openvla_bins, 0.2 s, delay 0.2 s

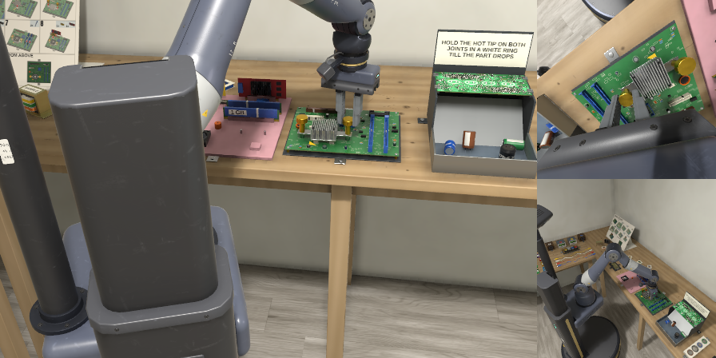R 171 -129 1273, 3 83 55, -90 -21 38, 23. Base. Camera 1469, -3 -83 -55

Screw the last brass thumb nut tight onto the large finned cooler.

128 128 128 125 63 85 88 128 128 128
